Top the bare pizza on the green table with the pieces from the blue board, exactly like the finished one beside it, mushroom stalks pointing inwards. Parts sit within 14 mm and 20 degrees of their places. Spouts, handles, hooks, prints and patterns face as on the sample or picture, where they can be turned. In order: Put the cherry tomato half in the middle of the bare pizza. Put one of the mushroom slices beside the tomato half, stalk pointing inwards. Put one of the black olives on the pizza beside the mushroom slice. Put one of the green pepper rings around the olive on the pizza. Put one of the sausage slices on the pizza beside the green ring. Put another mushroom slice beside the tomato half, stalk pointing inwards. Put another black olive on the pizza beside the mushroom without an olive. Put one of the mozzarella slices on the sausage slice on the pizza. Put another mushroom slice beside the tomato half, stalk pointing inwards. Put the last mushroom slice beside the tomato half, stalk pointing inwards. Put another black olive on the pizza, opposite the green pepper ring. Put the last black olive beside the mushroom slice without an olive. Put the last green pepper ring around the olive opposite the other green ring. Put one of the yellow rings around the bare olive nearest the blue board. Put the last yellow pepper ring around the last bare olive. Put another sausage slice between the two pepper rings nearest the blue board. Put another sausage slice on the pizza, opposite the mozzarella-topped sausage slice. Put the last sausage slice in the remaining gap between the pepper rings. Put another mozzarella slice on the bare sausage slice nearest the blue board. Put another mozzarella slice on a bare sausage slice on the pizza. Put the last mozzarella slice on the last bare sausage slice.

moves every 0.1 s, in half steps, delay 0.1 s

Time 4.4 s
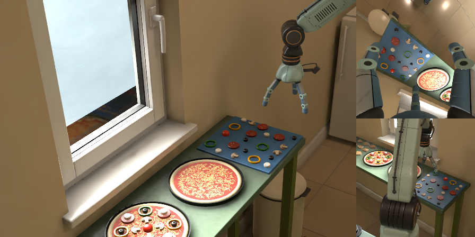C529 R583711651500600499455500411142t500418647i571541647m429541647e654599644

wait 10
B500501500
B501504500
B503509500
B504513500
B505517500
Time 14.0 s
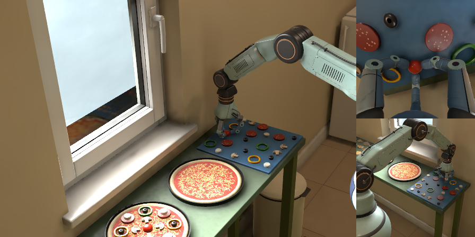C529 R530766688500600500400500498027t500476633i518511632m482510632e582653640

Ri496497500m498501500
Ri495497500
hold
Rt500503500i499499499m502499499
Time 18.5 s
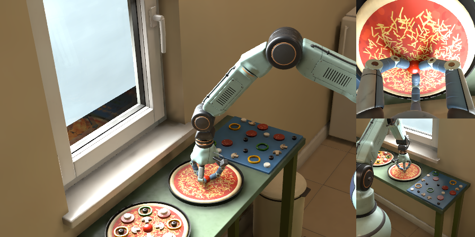C529 R507764611500600500402500478023t500477633i513508632m482511632e566639600

Ri497498499m504499498
R500498500t500501500i499499500m501499500
R500492500t500499500i501500500m498500500
R500476500t500496500i503502500m497501500
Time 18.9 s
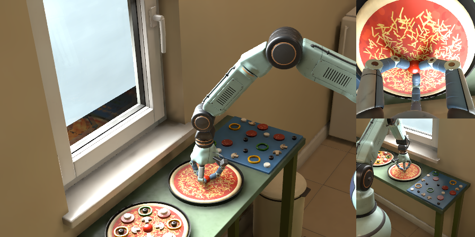C529 R507764611500600499402500478023t500477632i514508633m483512632e567639600

R500462502t500494500i505503500m495502500
R506462511i510506500m494503500
R515470524500502500500
R527482548500506500500
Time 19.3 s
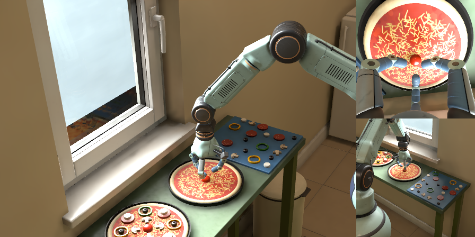C529 R508757613500600500402500478036t500472632i520512632m477514632e569635600

R538490574500508500500
R553498596500512500500
R559502607500512500500i501500500
R562502613502512500500
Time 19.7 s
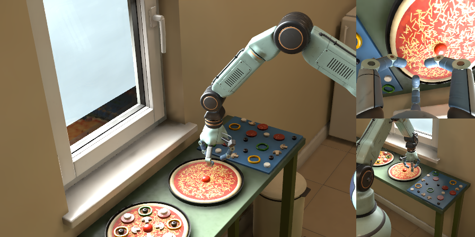C529 R517755630499600499401499485040t500471632i524514632m476515632e574631608

R561502611502514498500
R561500611500514498500
R560500611500514500500
R562500613502514500500
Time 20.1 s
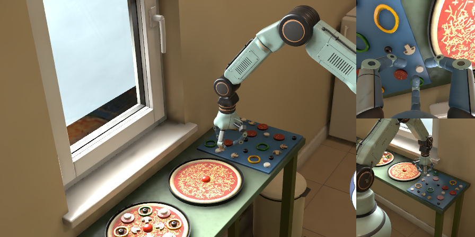C529 R530756654500600499400500495041t500471632i525514632m476515632e580630620

R561500611502512500500
R560500611502512500500
R562500613502514500500
R561500611500514500500
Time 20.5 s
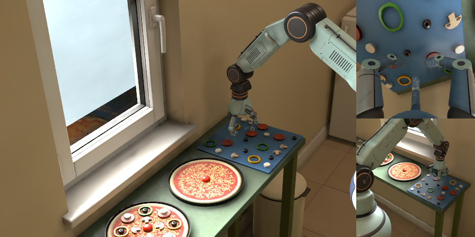C529 R543756678500600500400500505041t500471632i525514632m476515632e588633633

R560500611500514500500
R553510598502512500500
R544518581502510500500
R531522555
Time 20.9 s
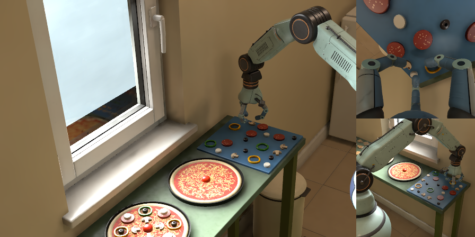C529 R555757701499600499401499515041t500471632i525514632m476515632e595639644

R518518533502504500500
R508510513
hold
hold
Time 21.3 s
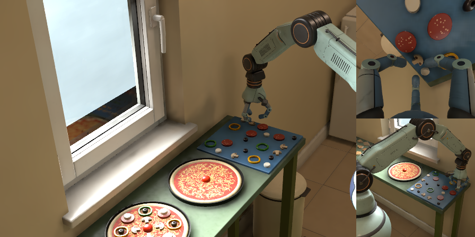C529 R559760707499600500401499517041t500471632i525514632m476515632e597644649

hold
R497518496500496498500t500505500i496498500m504497500
R497534494500492498500
R499532494500494500500t500505500i496498500
